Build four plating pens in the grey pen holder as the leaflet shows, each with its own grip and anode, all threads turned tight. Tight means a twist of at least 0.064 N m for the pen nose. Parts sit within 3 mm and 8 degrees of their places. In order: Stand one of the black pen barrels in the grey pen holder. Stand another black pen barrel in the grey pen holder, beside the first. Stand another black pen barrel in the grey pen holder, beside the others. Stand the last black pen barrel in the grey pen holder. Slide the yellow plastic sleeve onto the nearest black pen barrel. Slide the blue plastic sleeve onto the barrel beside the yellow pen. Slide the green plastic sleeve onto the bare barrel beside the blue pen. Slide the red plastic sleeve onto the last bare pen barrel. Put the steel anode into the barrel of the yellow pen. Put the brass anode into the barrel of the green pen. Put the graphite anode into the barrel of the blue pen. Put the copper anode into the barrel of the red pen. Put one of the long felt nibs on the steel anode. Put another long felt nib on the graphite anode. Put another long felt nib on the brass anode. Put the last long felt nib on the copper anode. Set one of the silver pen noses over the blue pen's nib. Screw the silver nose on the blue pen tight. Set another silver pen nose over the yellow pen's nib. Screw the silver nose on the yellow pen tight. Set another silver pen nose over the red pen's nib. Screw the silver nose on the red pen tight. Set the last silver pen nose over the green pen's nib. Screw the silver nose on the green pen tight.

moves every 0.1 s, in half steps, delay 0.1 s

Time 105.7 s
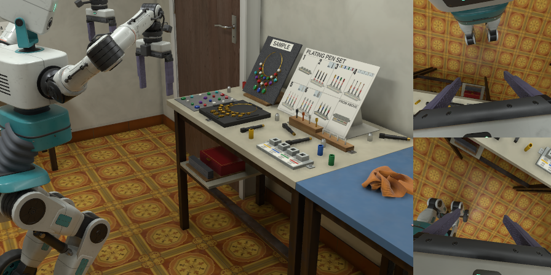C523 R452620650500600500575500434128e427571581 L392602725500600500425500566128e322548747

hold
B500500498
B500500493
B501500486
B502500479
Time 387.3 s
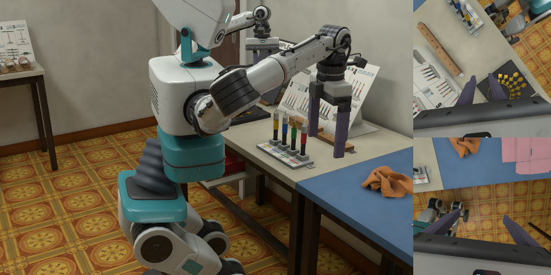C523 R573620525500600500526500403128e514571482 L551633717501599483400500495037e481593740

L480506586498440500500
L480506586498440498500
L482508585498442498500
L482510587498442498500
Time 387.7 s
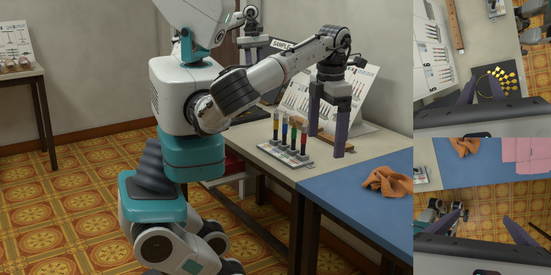C523 R573620525500600500526500403128e514571482 L547634736509598483413500451037e471597742

L480510588497442496500
L480510588499440496500
L480512588500440498500
L480514588499442496500
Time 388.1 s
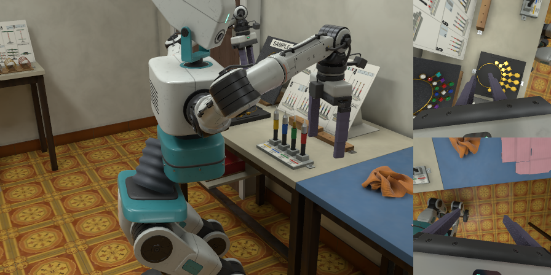C523 R573620525500600500526500403128e514571482 L542636755518597487443500418037e465601742

L480514590499442496500
L478514590499440496500
L478516590501440496500
L478518590501440496500
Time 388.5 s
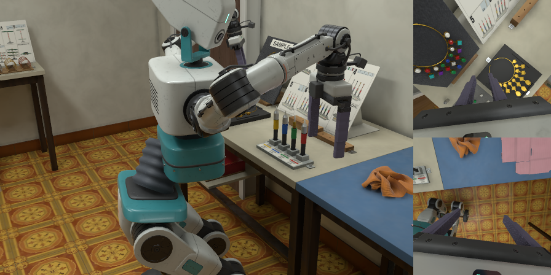C523 R573620525500600500526500403128e514571482 L538639775525597495484499401037e462603742

L478520588502442498500
L480522588504442497500
L480524588503440495500e506496499
L478526588503440495500e512488500
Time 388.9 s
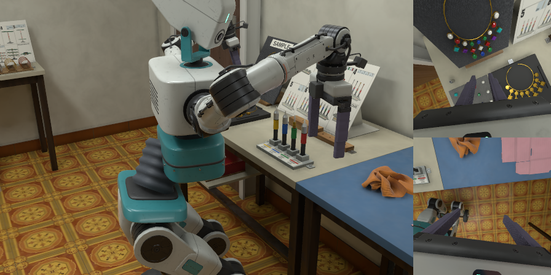C523 R573620525500600500526500403128e514571482 L532644795526596507529499404037e462603742

L478528586504440497500e516494500
L477532584506440497500e527494502
L477542582506442497500
L480544575506442497500
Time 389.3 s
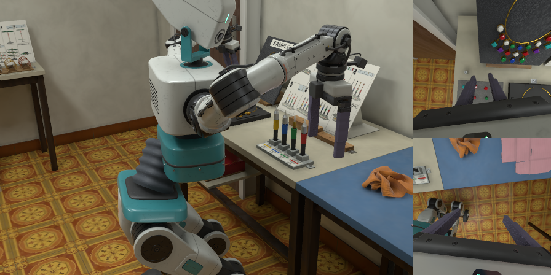C523 R573620525500600500526500403128e514571482 L526652816521595522573500431037e468601742

L484552561504446499500
L489554548506452499500
L492548531504462499500
L494538517504472499500
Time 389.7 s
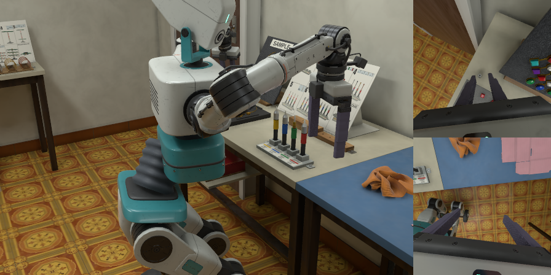C523 R573620525500600500526500403128e514571482 L522663828512594531593500464037e477603742

L499520506502486500500
L500506502
hold
hold
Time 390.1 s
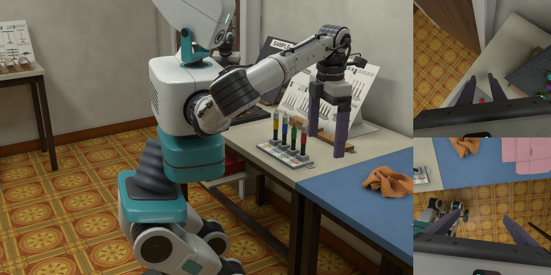C523 R573620525500600500526500403128e514571482 L522666829509594533596500473037e478604742

hold
L502520500500500500493
L502538500
L502544500
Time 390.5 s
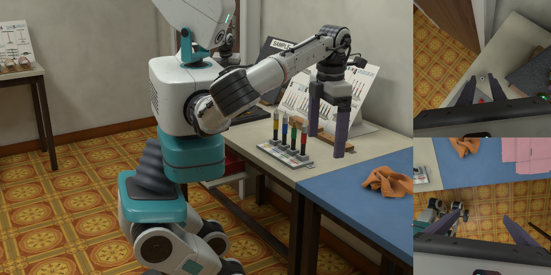C523 R573620525500600500526500403128e514571482 L522669829509594533596500473037e479604742

L502536500
L500522500
hold
hold
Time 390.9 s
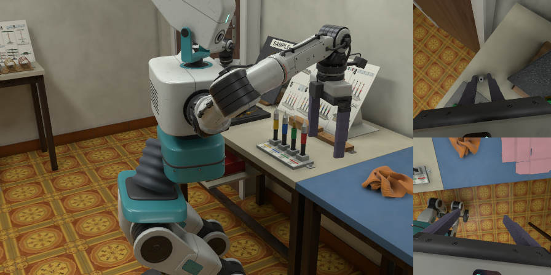C523 R573620525500600500526500403128e514571482 L522676829509594533596500473030e479607742

L500498500500500500470
hold
L500500500
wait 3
L503482490
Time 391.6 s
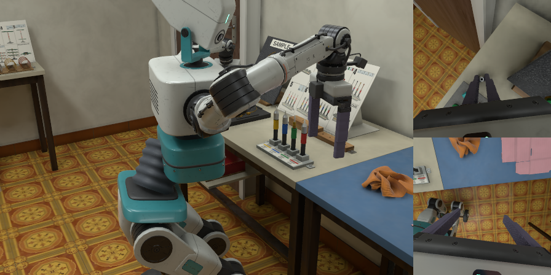C523 R573620525500600500526500403128e514571482 L522676829509594533596500473018e479607742

L504462473
L511450450
L516450429
L521452416
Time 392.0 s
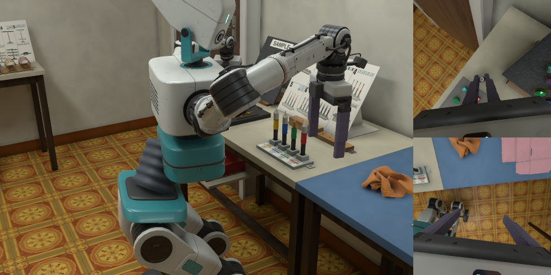C523 R573620525500600500526500403128e514571482 L524667821509594533596500473018e466605743

L521452408
L523452404
L523454402498500500500
L524458400
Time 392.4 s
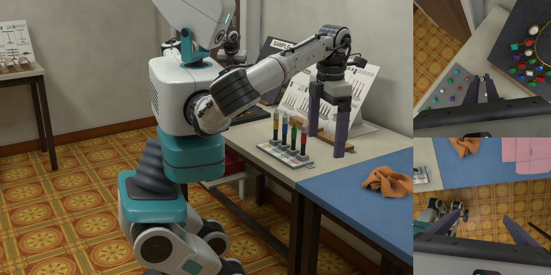C523 R573620525500600500526500403128e514571482 L529658804509594534596500473018e459606742

L524462400
L524464398496506501500
L526466397496516501500
L528470397498530500500
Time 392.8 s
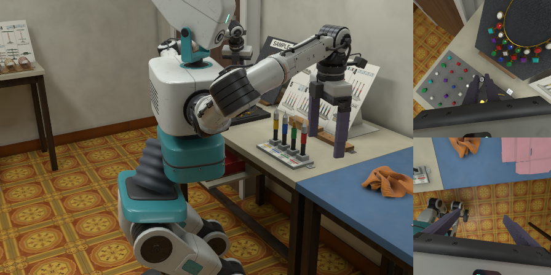C523 R573620525500600500526500403128e514571482 L534649782510594534596500471018e457606742

L530474399498544502500
L529478403498552502500
L527480405496556501500
L525482406496556501500
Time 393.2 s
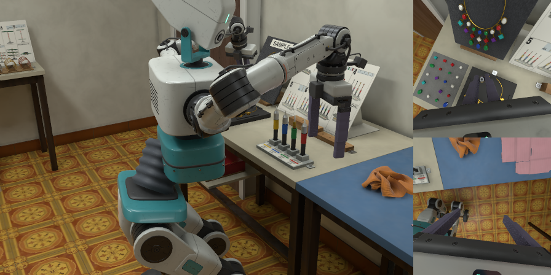C523 R573620525500600500526500403128e514571482 L540643761519593530583501445018e456606742

L525482408498556500500
L527484407498556500500
L525486406498556500500
L525488406498554500500e518482499
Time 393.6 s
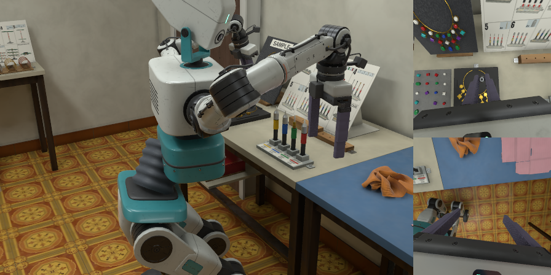C523 R573620525500600500526500403128e514571482 L545639741529594519554501416018e458605742

L523488406498554500500e522476499
L523488406498554500500
L521490406498554500500
L521492406500554500500
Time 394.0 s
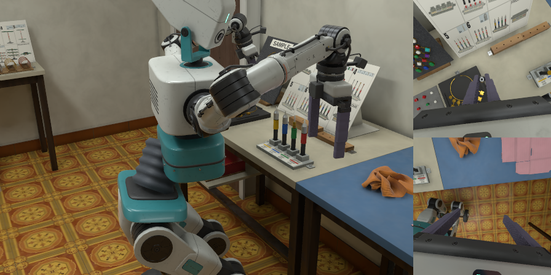C523 R573620525500600500526500403128e514571482 L551636720534594506516500401018e463600742

L521492406500554500500
L521492406498554500500
L519494406498554500500
L519496408498554500500
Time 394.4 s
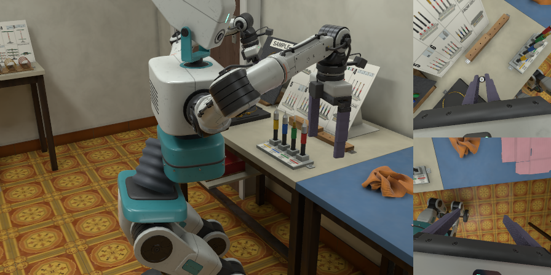C523 R573620525500600500526500403128e514570482 L555634700533594492474501403018e472596742

L519496408498554500500e557470486
L519496406498550500500
L519494404500542498500
L522496400500528498500
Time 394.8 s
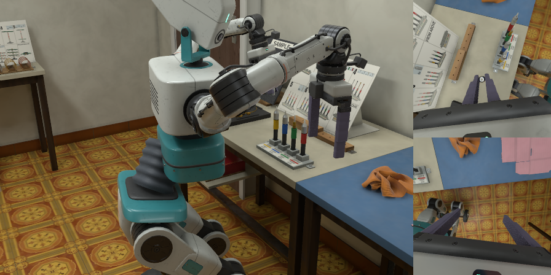C523 R573620525500600500526500403128e514571482 L560633679526594479438500421018e485589739

L526498395498512500500
L525498393498504500500
L526498395e573464447
L523498402e565464444
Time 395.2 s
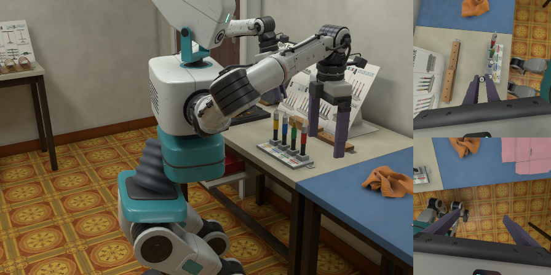C523 R573620525500600500526500403128e514570482 L565633657523594476428500430018e503583730

L520500410
L519500431
L513500450
L506498473
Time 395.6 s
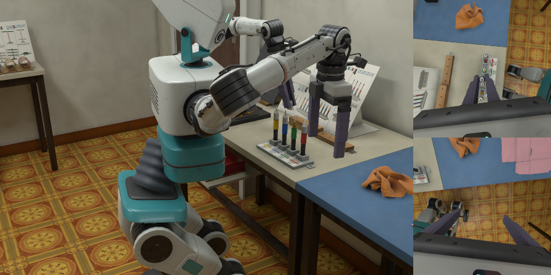C523 R573620525500600500526500403128e514570482 L570633637523594476428500430018e516577718

hold
L502500500
hold
L500500500
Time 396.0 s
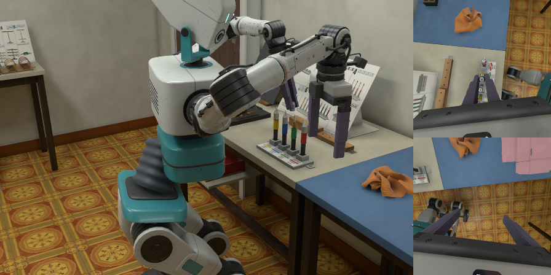C523 R573620525500600500526500403128e514571482 L570633634524594475428500430018e519576716

hold
hold
L509508493
L514516486
L510526488
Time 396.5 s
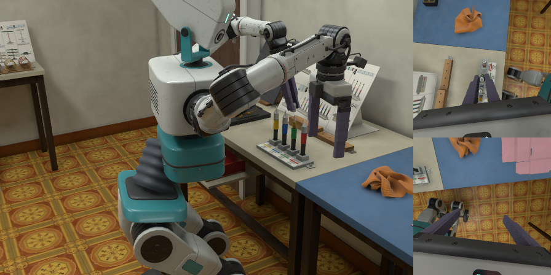C523 R573620525500600500526500403128e514571482 L572634633524594475428500430018e519576716

L503530495
L500528500
L500526500
L500524500
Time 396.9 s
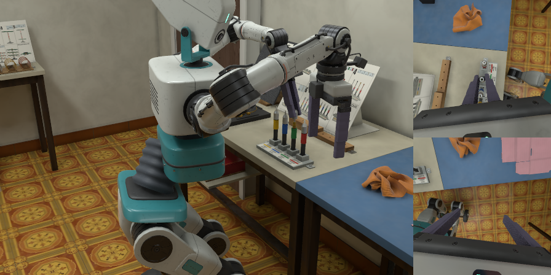C523 R573620525500600500526500403128e514571482 L573640632524594475428500430018e522579715

L500520500
L500518500
L500520500
L500518500
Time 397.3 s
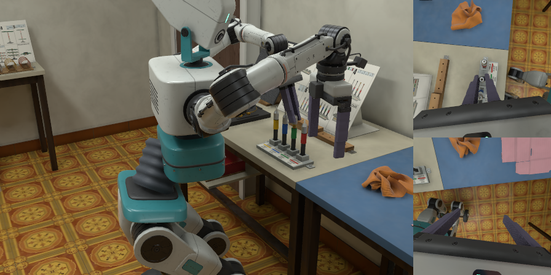C523 R573620525500600500526500403128e514571482 L573644632524594475428500430018e522581715

L500514500
L500508500
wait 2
L500504500500500500512
hold
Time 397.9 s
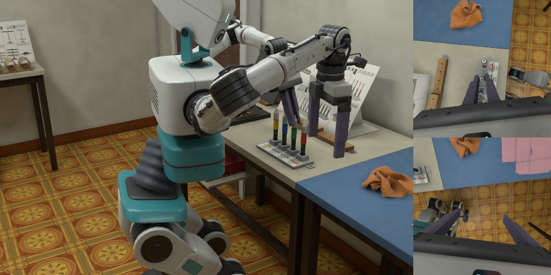C523 R573620525500600500526500403128e514571482 L573647632524594475428500430018e523582715

hold
hold
hold
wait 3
L500478500
